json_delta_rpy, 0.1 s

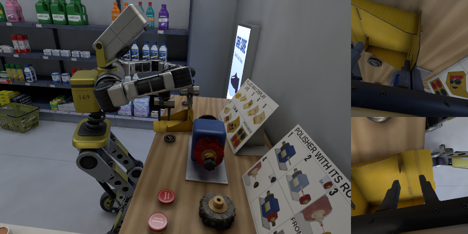R 314 14 60, 0 0 -100, -100 9 0, 40. L 469 38 111, -4 -50 -87, 100 -8 1, 1. Base. Camera 150 -1043 600, 19 88 -44, 98 -19 4

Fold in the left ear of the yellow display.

{"right": {"position": {"x": -5.1, "y": 24.3, "z": -0.2}}, "left": {"grip": 0.00}}
